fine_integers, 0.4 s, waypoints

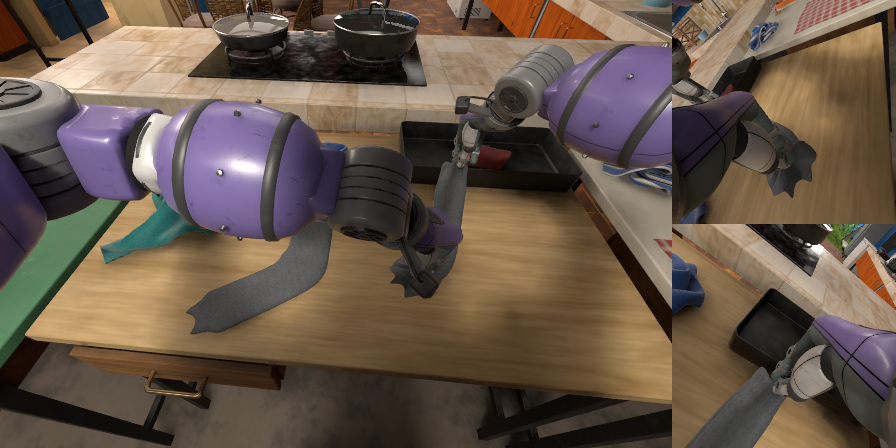R 670 -256 935, -3 1 -100, 100 -9 -3, 0, tips 15 38 125, 22 51 126, 4 49 126, -13 47 121. L 403 -126 929, 1 0 -100, -53 85 0, 0, tips 10 -43 124, 20 -42 122, 4 -54 127, -13 -48 122. Base. Head 0 49. Camera 167 0 1305, 66 0 -75, 0 -100 0
66962,-25567,93510,-23039,-20983,266,0,1491,3825,12504,2221,5051,12576,425,4855,12644,-1274,4691,12122,40307,-12648,92891,-8672,30133,-27,0,994,-4309,12405,1957,-4236,12241,361,-5371,12666,-1291,-4752,12200,0,0,0,14,8496

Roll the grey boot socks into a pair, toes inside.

67350,-25558,93527,-23049,-20991,265,0,1610,5539,11909,2027,3992,12214,460,4287,12344,-1269,4716,12159,40486,-11030,93313,-7826,30363,-24,0,1712,-6468,11450,1935,-3578,11904,460,-4364,12182,-1291,-4743,12199,9,-26,0,24,8491
